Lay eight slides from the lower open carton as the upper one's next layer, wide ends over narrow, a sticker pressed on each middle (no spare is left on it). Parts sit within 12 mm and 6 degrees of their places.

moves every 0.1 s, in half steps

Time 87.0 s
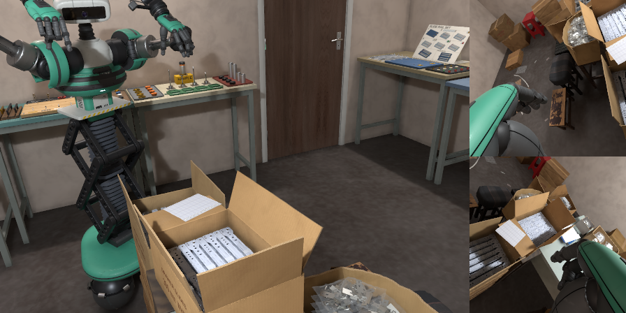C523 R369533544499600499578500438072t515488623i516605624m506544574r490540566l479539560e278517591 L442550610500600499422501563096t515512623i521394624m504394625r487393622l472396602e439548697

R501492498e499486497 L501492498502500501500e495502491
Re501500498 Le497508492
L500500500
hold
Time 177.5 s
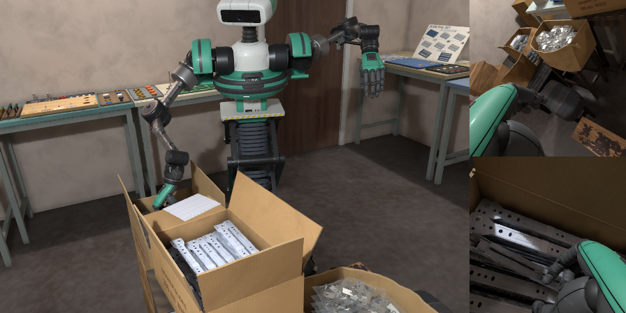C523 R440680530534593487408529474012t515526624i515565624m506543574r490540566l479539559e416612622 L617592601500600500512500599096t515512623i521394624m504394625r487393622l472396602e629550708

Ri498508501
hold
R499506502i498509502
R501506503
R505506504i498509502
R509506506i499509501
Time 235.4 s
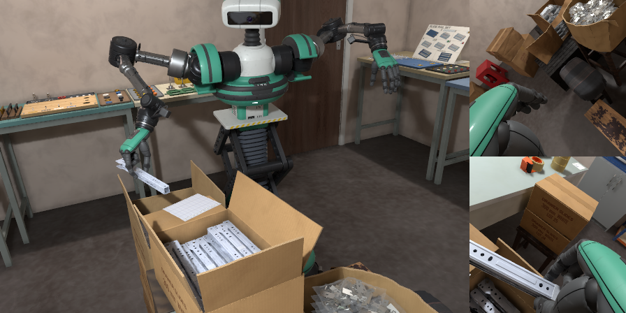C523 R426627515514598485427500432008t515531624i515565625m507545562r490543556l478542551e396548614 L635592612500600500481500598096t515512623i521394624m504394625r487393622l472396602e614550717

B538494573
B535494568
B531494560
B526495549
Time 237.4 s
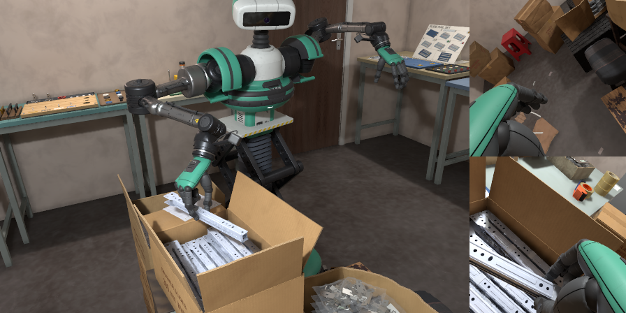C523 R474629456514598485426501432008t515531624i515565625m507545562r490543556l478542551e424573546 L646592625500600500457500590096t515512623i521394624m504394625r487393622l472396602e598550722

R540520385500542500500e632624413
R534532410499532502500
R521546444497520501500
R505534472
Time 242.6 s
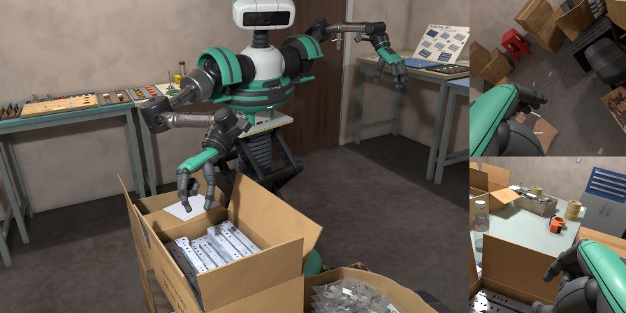C523 R475610437503587451415476454016t515525625i515569626m506544574r490540566l479539560e437585536 L646592625500600500457500590096t515512623i521394624m504394625r487393622l472396602e599550722

hold
hold
hold
hold
B497501494
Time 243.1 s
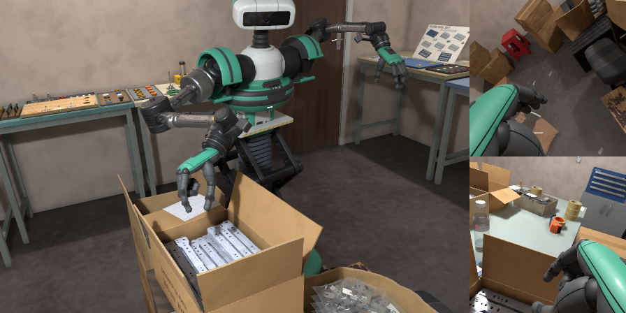C523 R475610437503587451415477454016t515525625i515569626m506544574r490540566l479539560e438586536 L646592625500600500457500590096t515512623i521394624m504394625r487393622l472396602e599550722

B491502482
B484504468
B477507455
B471509444
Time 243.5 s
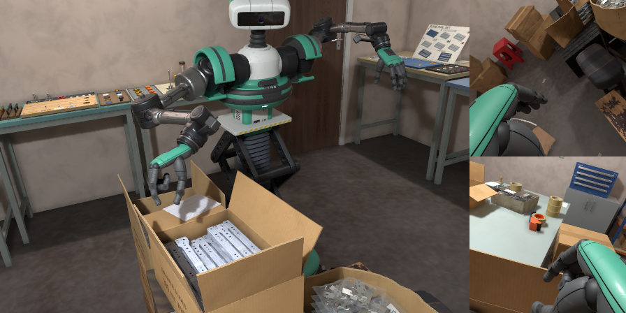C523 R451611450497587451410477463016t515525625i515569626m506544574r490540566l479539560e427586549 L642592618500600500467500595096t515512623i521394624m504394625r487393622l472396602e604550721

B467510435
B464511429
B462512425
B461512424
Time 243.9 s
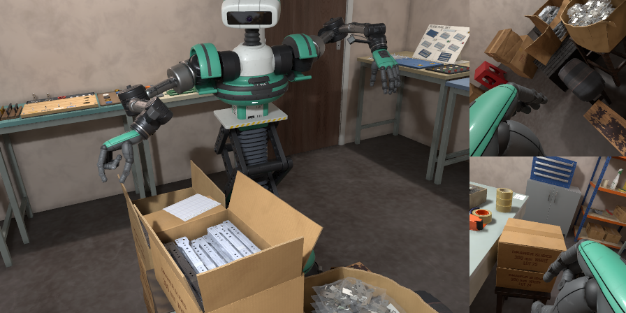C523 R410610484487587452404477483016t515525625i515569626m506544574r490540566l479539560e408586584 L632592609500600500488500599096t515512623i521394624m504394625r487393622l472396602e615550717

B462512426
B465511431
B469510438
B474508448
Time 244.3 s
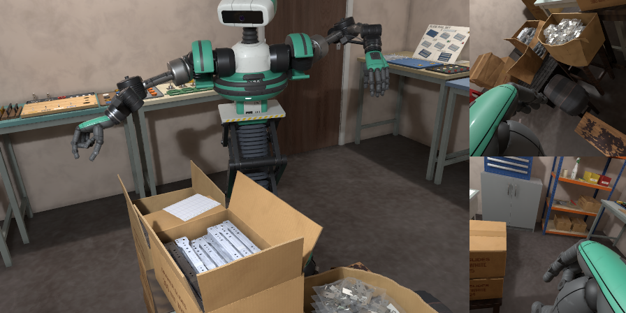C523 R379610523479587455403477501016t515525625i515569626m506544574r490540566l479539560e396585623 L621592602500600500507500600096t515512623i521394624m504394625r487393622l472396602e626550711

B480505460
B487503474
R500502496500500500500 B493501488
hold
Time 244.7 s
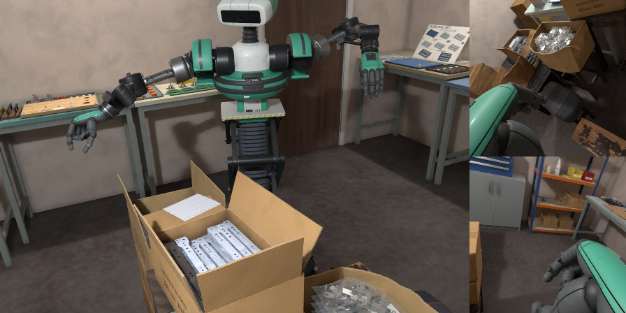C523 R371610537476587457403477508016t515525625i515569626m506544574r490540566l479539560e393585639 L617592600500600500514500599096t515512623i521394624m504394625r487393622l472396602e630550707

hold
hold
hold
hold
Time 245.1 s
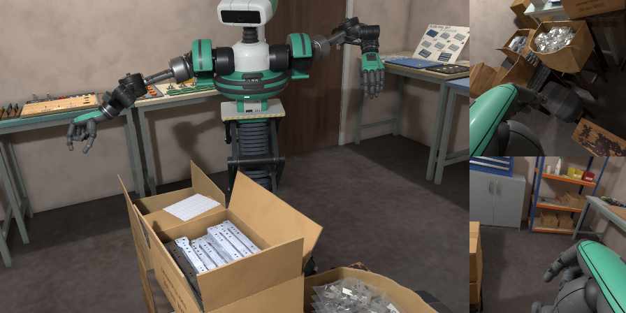C523 R371610536476587457403477508016t515525625i515569626m506544574r490540566l479539560e393585639 L617592600500600500514500599096t515512623i521394624m504394625r487393622l472396602e630550707

hold
hold
hold
R533514498504494495500t500503499i500497499
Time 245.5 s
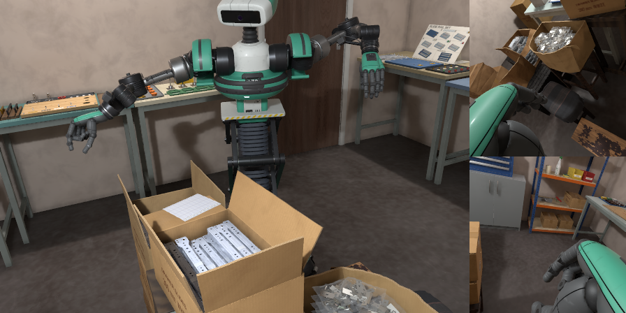C523 R371610536476587457403477507016t515525625i515569626m506544574r490540566l479539560e393585639 L617592600500600500514500599096t515512623i521394624m504394625r487393622l472396602e630550708

R571528496506486491500t500507498i500493498m500500499r500500498l500500498
R602540493509480489500t500502500i500497500m500500501r500500499l500500499
R618546491510478485500t500505499i500495499m500500499r500500499l500500499
R624550492513478484500t501508498i501492498m500500497r500500497l500500498
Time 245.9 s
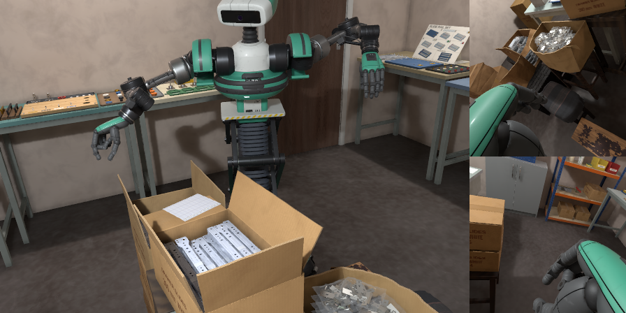C523 R394619535490591460401486492008t515531623i516563624m507543573r490540565l479539559e395589637 L617592600500600500514500599096t515512623i521394624m504394625r487393622l472396602e630550708

R622552491514478486500t500497501i500503501m500500501r500500501l500500501e525528471
R620558490514476486500e528528468
R616566491514478486500i499507502m500500502e532532470
R607580491514478486500
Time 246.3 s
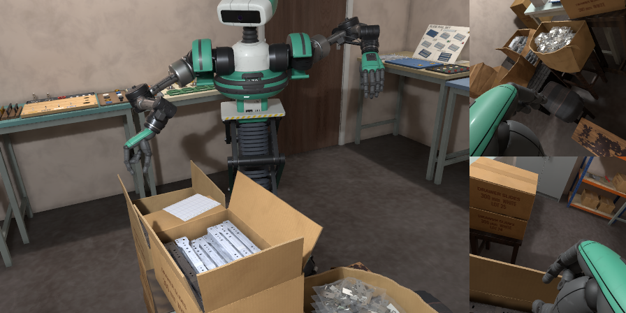C523 R420633533505595470403497475013t515527625i515567626m507543574r490540566l478539559e401596630 L617592600500600500514500599096t515512623i521394624m504394625r487393622l472396602e630550708

R595590493514480486500
R580604493513480488500
R565612494513482490500
R546620497510484491500
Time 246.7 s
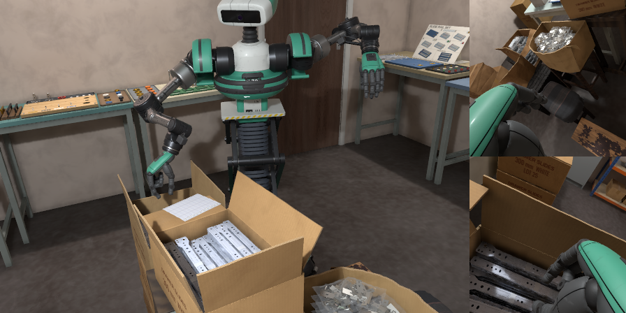C523 R436655532517597481408508462014t515527625i515567626m507543574r490540566l478539559e409605626 L617592600500600500514500599096t515512623i521394624m504394625r487393622l472396602e630550708

R531620497509488493500e527532496
R516608498507490494500
R505584498503494497500
R497548501503496499500
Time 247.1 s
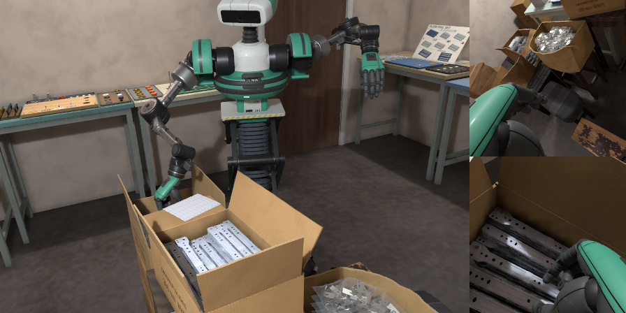C523 R440676532521597487411514457014t515527625i515567626m507543574r490540566l478539559e415611625 L617592600500600500514500599096t515512623i521394624m504394625r487393622l472396602e630550708

R497516501
hold
hold
R501528503
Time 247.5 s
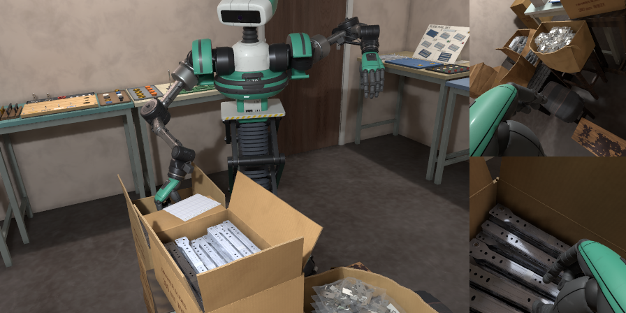C523 R440677532521597487411514456014t515527625i515567626m507543574r490540566l478539559e415612625 L617592600500600500514500599096t515512623i521394624m504394625r487393622l472396602e630550708

R503558503
R503562503500498500500
R500546500
R498530499497500501500
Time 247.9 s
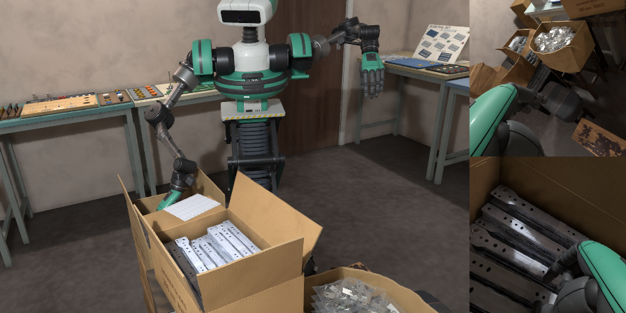C523 R440689532521597488411514456014t515527625i515567626m507543574r490540566l478539559e419615625 L617592600500600500514500599096t515512623i521394624m504394625r487393622l472396602e630550708

R493518497
R485512494498500506500
R480506490496500509500
R485508494496500511500
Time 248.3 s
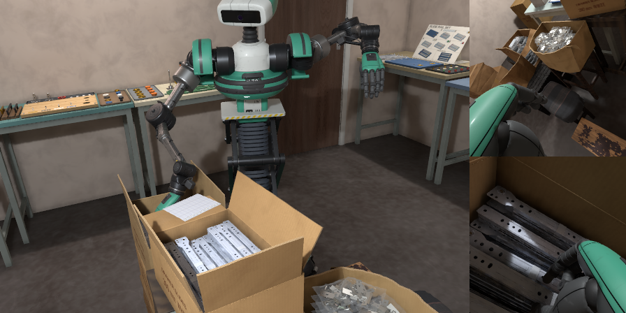C523 R437690531517597485411509455016t515524625i515567626m507543574r490540566l478539559e420616625 L617592600500600500514500599096t515512623i521394624m504394625r487393622l472396602e630550708

R490514498494500509500
R496512499t499503499
R498504499499500504500t499504499
hold
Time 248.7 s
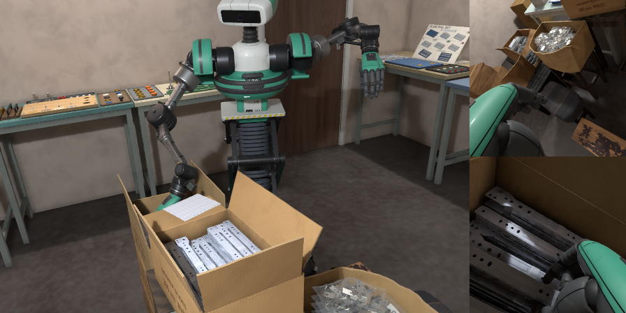C523 R437692531514598483411505455016t515523625i515566625m507543574r490540566l478539559e421617625 L617592600500600500514500599096t515512623i521394624m504394625r487393622l472396602e630550708

Rt500505499
Rt500504499i500497500
Rt500502499i500495500
Rt500502500
Rt500502500i500494500
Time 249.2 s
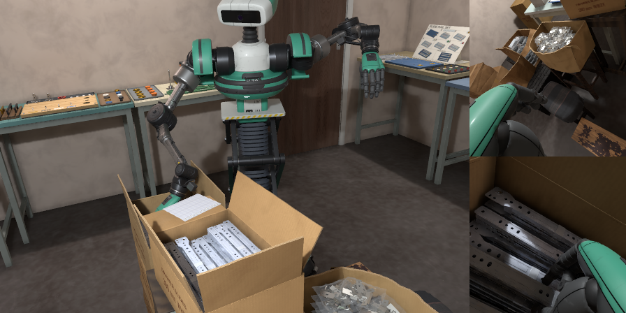C523 R437692531513598483411504455016t515523624i515564626m507543574r490540566l478539559e421617625 L617592600500600500514500599096t515512623i521394624m504394625r487393622l472396602e630550708

Rt501512498i502491497m500500499r500500499l501500499
Rt502527492i504478491m500500497r500500497l501500498
Rt504541483i507468481l501500497
Rt505543480i507465479m500500497r500500497
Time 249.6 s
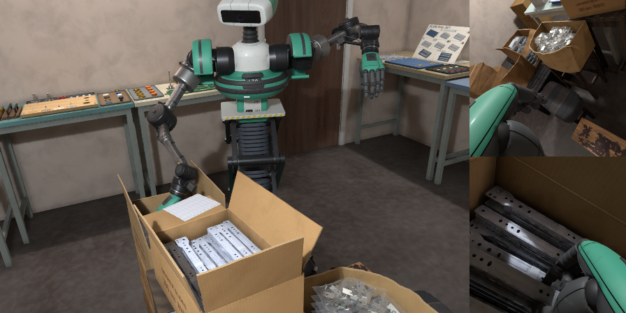C523 R437692531513598483411505455011t515525624i516559624m507543572r490540564l479539558e421617625 L617592600500600500514500599096t515512623i521394624m504394625r487393622l472396602e630550708

Rt505543480i508465479m500500497r500500497l501500497
Rm500500497r500500497
Rm500500497r500500497l500500498
Rt505542481m500500497r500500497l500500498
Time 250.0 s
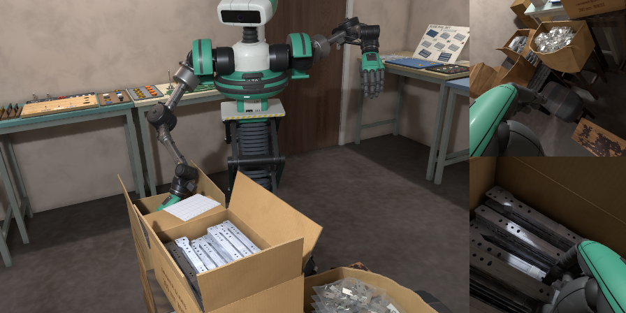C523 R437692531514598483411505455011t515525624i516559624m507544568r490540560l479539555e421617625 L617592600500600500514500599096t515512623i521394624m504394625r487393622l472396602e630550708

Rt504541482i507466481m500500497l500500498
R498496499t504539483i507468482m500500497r500501498l500501498
R498472499t504538484i506469483m500500497e486486498
R500442500t504537485i506469484m500501498l500501499e474478500
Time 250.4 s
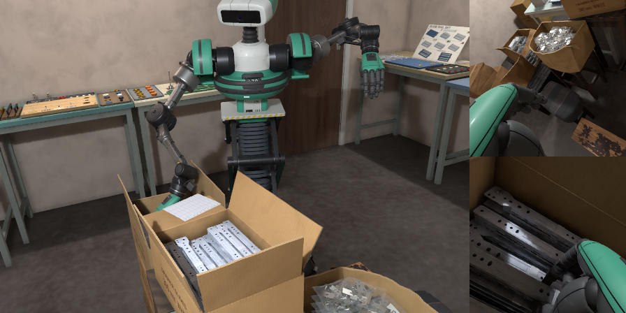C523 R436690531513598484411505455011t515525624i516559625m507544564r491540558l479540552e420616625 L617592600500600500514500599096t515512623i521394624m504394625r487393622l472396602e630550708

R503412499t504536485i506470484r499501499l500501499e470472501
R504394500499500502500t505535486i506470485m500501499e470470501
R504390501499500504500i505471485r500501499l500501499e472470500
R503400503499500504500t505534487r500502499e477472499
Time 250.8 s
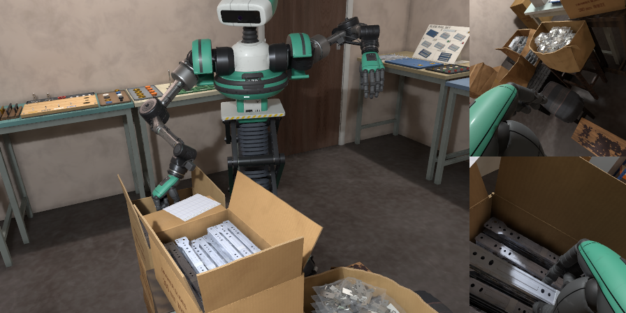C523 R437673531512598483411503455011t514526624i516560625m507545563r490541557l478541551e413610625 L617592600500600500514500599096t515512623i521394624m504394625r487393622l472396602e630550708

R497422512i506471486e476476506
R490444526499500502500i505471485e469478518
R476466555499500502500e454476540
R463474576e440468558
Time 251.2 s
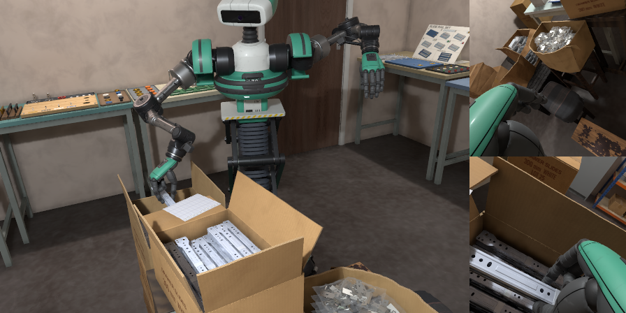C523 R434659537510598482410501455011t514526624i516560625m507545563r490543556l478541551e406605630 L617592600500600500514500599096t515512623i521394624m504394625r487393622l472396602e630550708

R462456578499500502500e440456558
R466428562e449446546
R467398530500506500500e464446526
R457384504501512498500t506534487i505470485
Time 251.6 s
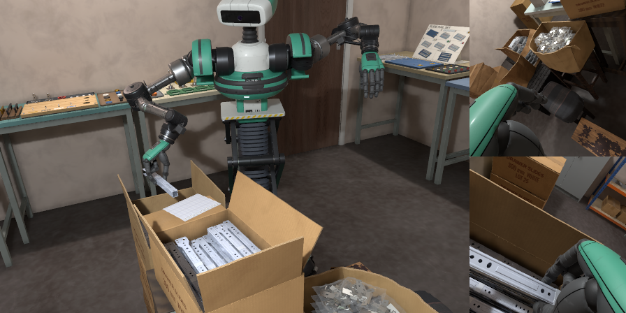C523 R427645550509598481410499457011t514526624i517560625m507545563r490543556l478541551e396595640 L617592600500600500514500599096t515512623i521394624m504394625r487393622l472396602e630550708

R436386483501520498500
R412398471503526499500
R396412465502530501500
R389422464500534500500
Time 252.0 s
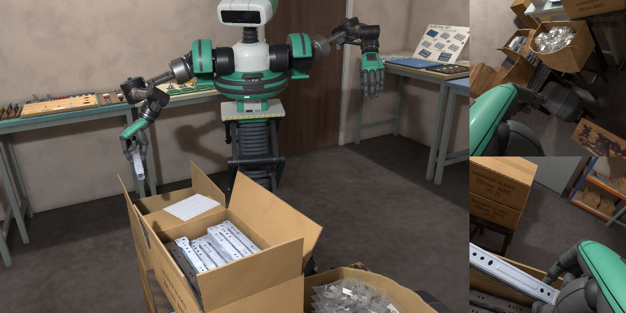C523 R409624545505598480404500473011t515526624i516560625m507545563r490543556l478541551e395589638 L617592600500600500514500599096t515512623i521394624m504394625r487393622l472396602e630550708

R388428463500536500500
R390430462500534500500
R408440467500528500500
R428454475499522502500e518478462
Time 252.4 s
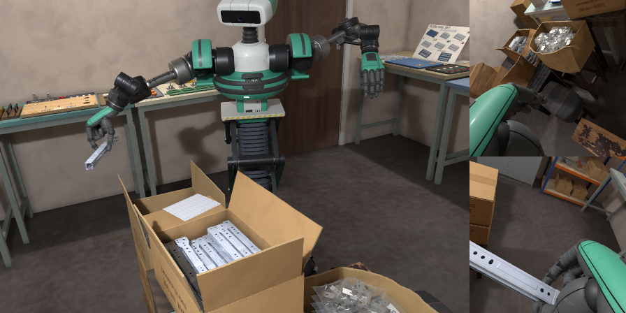C523 R386610537502598480400501497011t515526624i516560625m507545563r490543556l478541551e398587629 L617592600500600500514500599096t515512623i521394624m504394625r487393622l472396602e630550708

R460472486499514504500
hold
hold
hold
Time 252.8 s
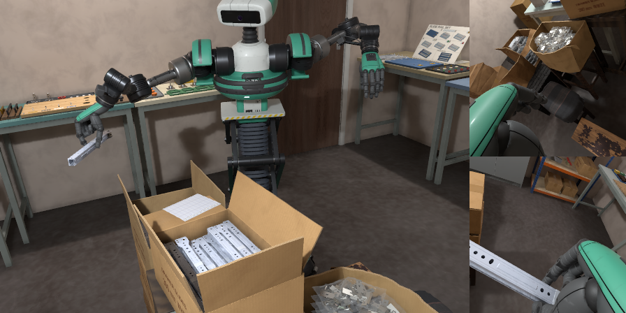C523 R381607535499598479400500503011t515526624i516560625m507545563r490543556l478541551e400585626 L617592600500600500514500599096t515512623i521394624m504394625r487393622l472396602e630550708

hold
B503499507
B509498519
B517496533
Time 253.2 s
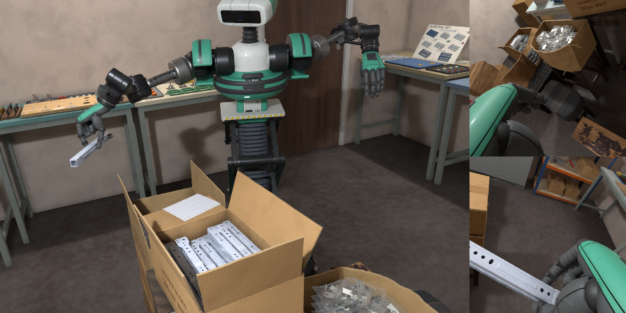C523 R384607531499598479400500501011t515526624i516560625m507545563r490543556l478541551e401585622 L618592602500600500511500599096t515512623i521394624m504394625r487393622l472396602e629550709

R500502494 B523495546
B529494557
B533494566
B536493572
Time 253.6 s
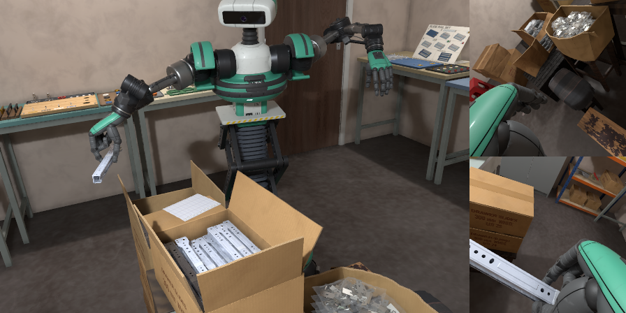C523 R407607500503598479401500485011t515526624i516560625m507545563r490543556l478541551e409585593 L627592607500600500495500600096t515512623i521394624m504394625r487393622l472396602e621550715

B537493576
B538493577
B537493575
B535493570
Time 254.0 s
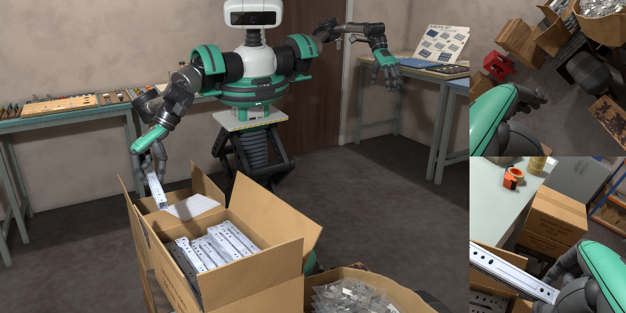C523 R448607464507598481407500463011t515526624i516560625m507545563r490543556l478541551e429585555 L638592617500600500473500596096t515512623i521394624m504394625r487393622l472396602e608550721

B531494563
B526495553
B520496540
B514497527
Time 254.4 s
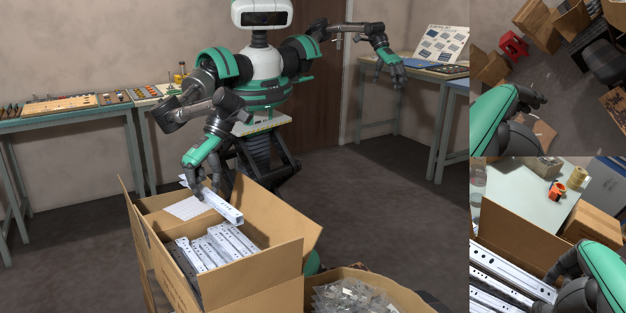C523 R481608445510598482414499449011t515526624i516560625m507545563r490543556l478541551e448585532 L645592626500600500458500591096t515512623i521394624m504394625r487393622l472396602e598550724

B507498513
hold
hold
hold
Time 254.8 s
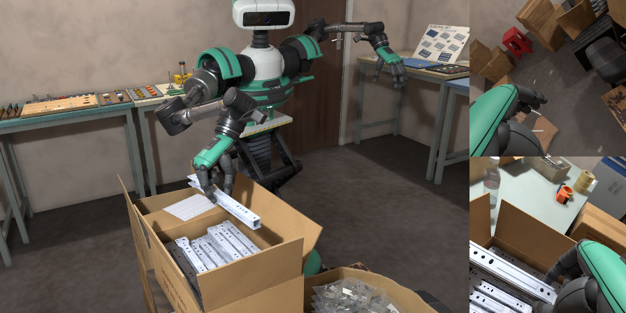C523 R486607443511598482415499447011t515526624i516560625m507545563r490543556l478541551e451585529 L646592628500600500456500590096t515512623i521394624m504394625r487393622l472396602e597550724

hold
hold
R497532497
R493570495500502500500
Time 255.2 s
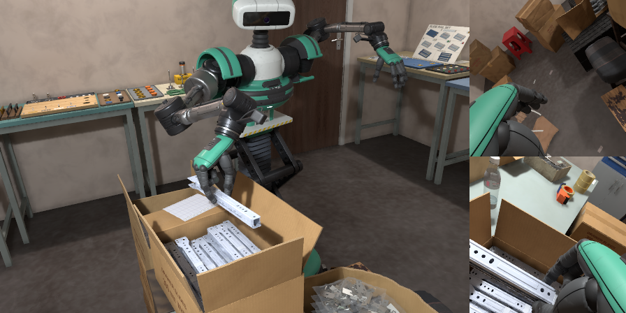C523 R486609442511598482415499447011t515526624i516560625m507545563r490543556l478541551e450586529 L646592628500600500456500590096t515512623i521394624m504394625r487393622l472396602e597550724

R491602494500504500500
R494612493
R495602496500502500500
R498578499500502500500
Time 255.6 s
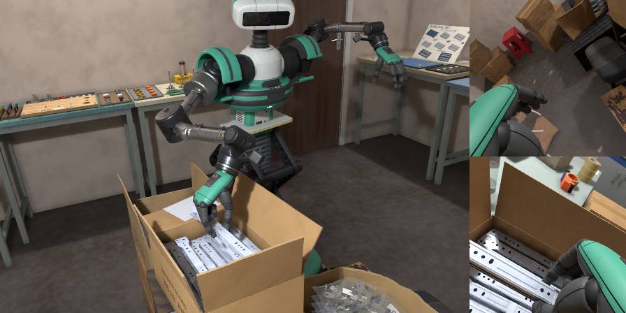C523 R484632441510598482414500449011t515526624i516560625m507545563r490543556l478541551e450593531 L646592628500600500456500590096t515512623i521394624m504394625r487393622l472396602e597550724

R500542500
hold
R499496502
hold
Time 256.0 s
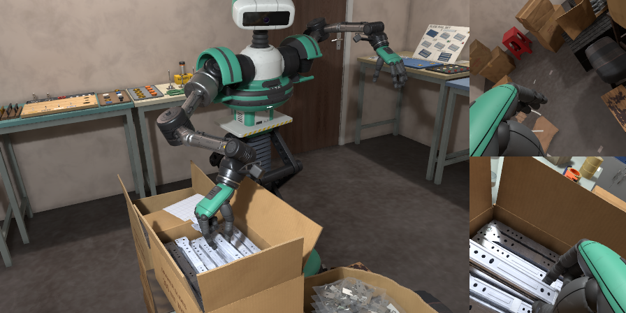C523 R484638441510598482414500449011t515526624i516560625m507545563r490543556l478541551e450594532 L646592628500600500456500590096t515512623i521394624m504394625r487393622l472396602e597550724

hold
hold
hold
R502496501
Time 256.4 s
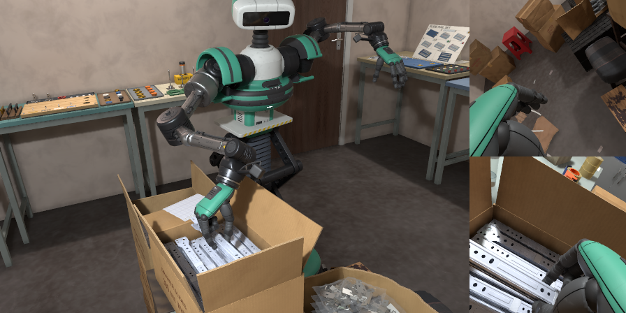C523 R484638441510598482414500449011t515526624i516560625m507545563r490543556l478541551e450594532 L646592628500600500456500590096t515512623i521394624m504394625r487393622l472396602e597550724

hold
hold
hold
R497528501506502502500
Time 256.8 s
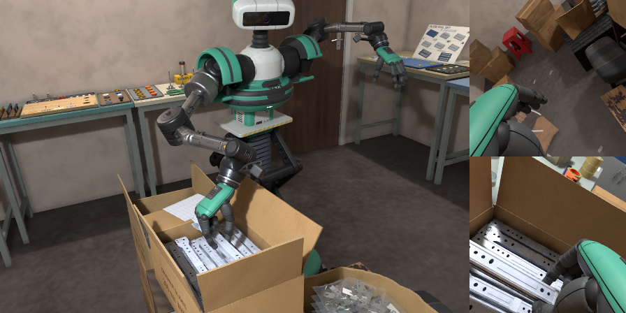C523 R485638441510598482414500449011t515526624i516560625m507545563r490543556l478541551e450594532 L646592628500600500456500590096t515512623i521394624m504394625r487393622l472396602e597550724

R493558501509504506500e520512497
R495564502507504505500e518512499
R498546499
R499536502502500501500
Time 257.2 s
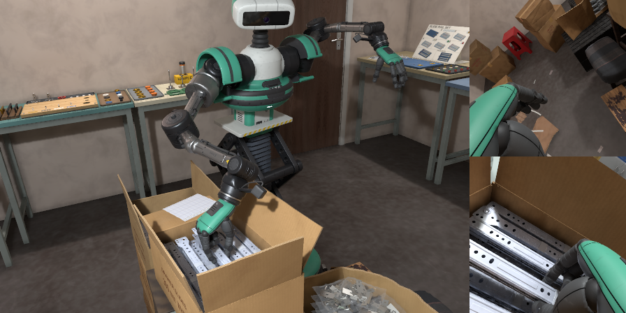C523 R484650441507599486413500451011t515526624i516560625m507545563r490543556l478541551e454597531 L646592627500600500456500590096t515512623i521394624m504394625r487393622l472396602e597550724

R499528502
R499516502
hold
hold
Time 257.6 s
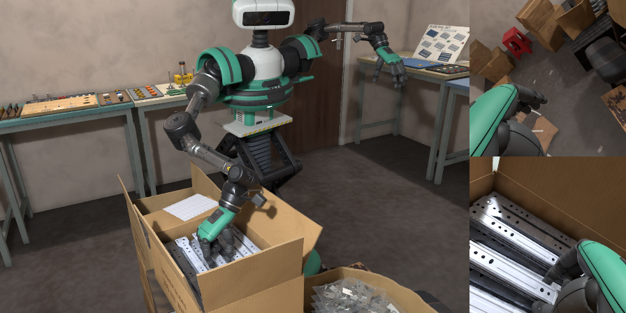C523 R483654441507599487413500451011t515526624i516560625m507545563r490543556l478541551e455599532 L646592628500600500456500590096t515512623i521394624m504394625r487393622l472396602e597550724

R500500500t503526492i504477490
Rt501509498i501492497
Rt500499500i499500500
Ri496501500
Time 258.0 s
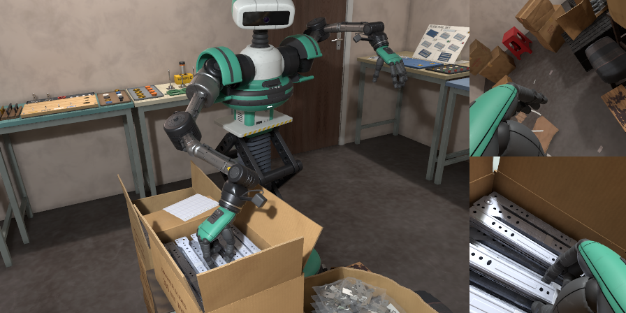C523 R483654441507599487413500451014t516525624i516562626m507545563r490543556l478541551e455599532 L646592628500600500456500590096t515512623i521394624m504394625r487393622l472396602e597550724

R499498502t500498500i499501500
Rt500498500i499502500
Rt499496499i499503499
hold
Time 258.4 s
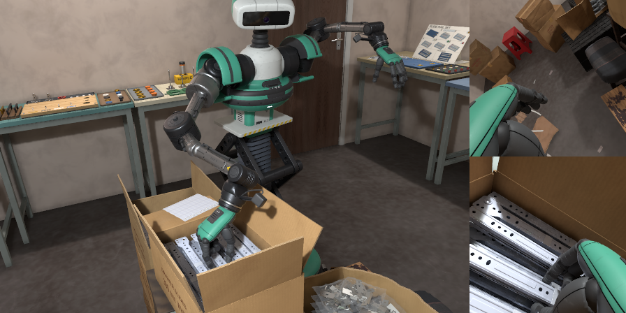C523 R483654441507599487413500451016t516523624i515564625m507545563r490543556l478541551e455598532 L646592628500600500456500590096t515512623i521394624m504394625r487393622l472396602e597550724

hold
Rt499496500
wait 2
R502498501499500497500t499495501
R502494501502500490500
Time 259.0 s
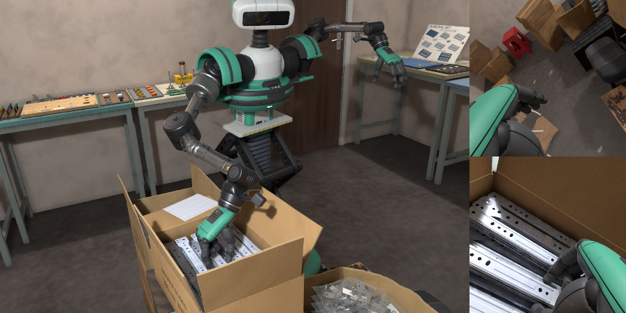C523 R483654441508599487413500451018t515522623i515566625m507545563r490543556l478541551e455598532 L646592628500600500456500590096t515512623i521394624m504394625r487393622l472396602e597550724

R501490503504500484500t500495501
R499488502506498479500t500495500
R499490502507498477500t500496500
R501490503507498477500
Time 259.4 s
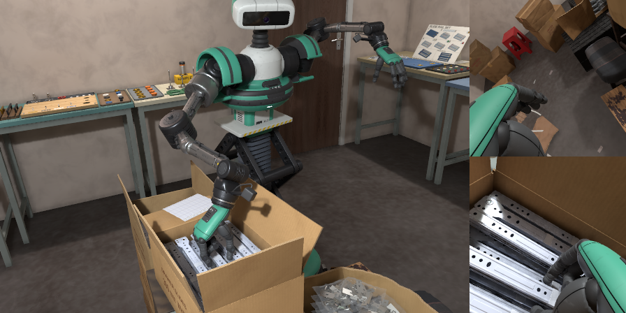C523 R484652442522597491414514450020t515520624i515566625m507545563r490543556l478541551e451597533 L646592628500600500456500590096t515512623i521394624m504394625r487393622l472396602e597550724

R505490504506498481500t500498500
R517494511504500489500
R527498518502500494500t501500500
R523500513t501503500i501498500
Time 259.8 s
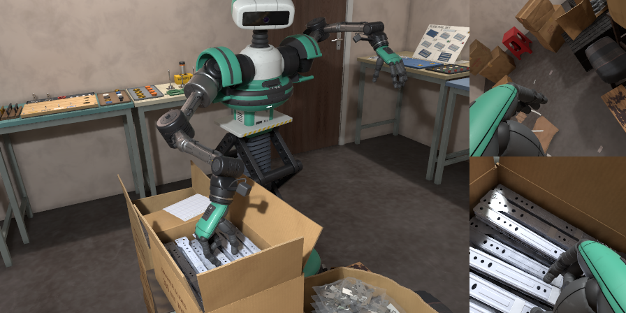C523 R487651444531595494416524451023t515518624i515567625m507545563r490543556l478541551e450597533 L646592628500600500456500590096t515512623i521394624m504394625r487393622l472396602e597550724

Rt500503500
Ri501497500
hold
R502496501
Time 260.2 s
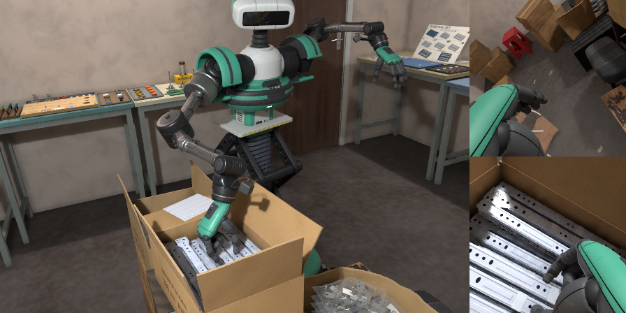C523 R488651445531595494416524451020t515521624i515567625m507545563r490543556l478541551e449597533 L646592628500600500456500590096t515512623i521394624m504394625r487393622l472396602e597550724

R502472501501494503500i500497500
R501448498501486503500
R500440496500468506500m500500501
R497446497501448509500t500502501i500502500m500500502r500498504l501498503
